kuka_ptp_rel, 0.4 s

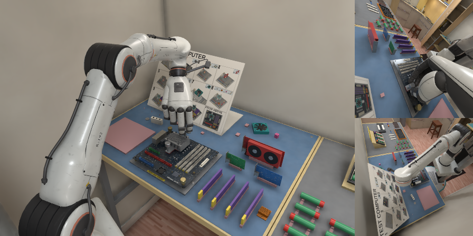R joints -30 42 68 -63 134 110, 570 217 74, 1 -1 -100, -63 -78 0, 6, tips 12 54 174, 34 80 176, 8 81 177, -14 57 86, -30 57 78. Torso joints 406. Base. Camera 65 -424 667, 49 67 -56, 79 -61 -4

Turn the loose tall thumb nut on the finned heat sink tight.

PTP_REL {A1 7.62, A2 3.71, A3 -6.20, A4 15.46, A5 6.23, A6 27.28}
GRIP(0.0)
SET_thumb({thumb_x 3.0, thumb_y 1.1, thumb_z -0.2})
SET_middle({middle_x 0.0, middle_y -2.2, middle_z -1.0})
SET_ring({ring_x 0.3, ring_y 0.8, ring_z -4.2})
SET_little({little_x -1.3, little_y 1.9, little_z -4.5})
